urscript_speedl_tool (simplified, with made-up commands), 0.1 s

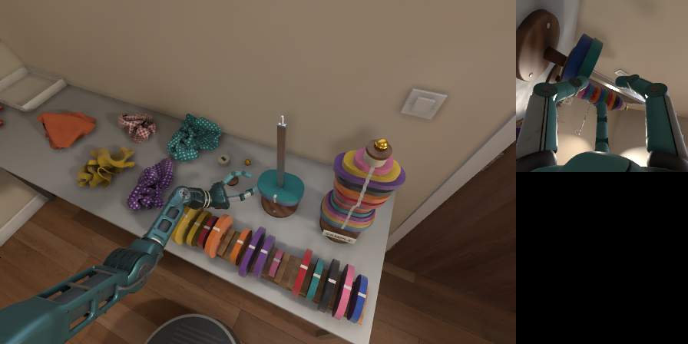R -68 752 471, 94 -5 34, -5 -100 -1, 49, tips 0 -33 152, 28 16 152, -28 16 152. Base. Camera 1692, -5 82 57, 100 6 0

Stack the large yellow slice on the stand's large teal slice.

speedl(in_tool([0.006, 0.061, -0.004, 0.06, 0.18, -0.18]), a=5)
rq_move(189)
set_thumb([0.000, 0.065, -0.012])
set_index([-0.079, -0.045, -0.019])
set_middle([0.069, -0.035, -0.019])
set_base([0.000, 0.000, 0.00])
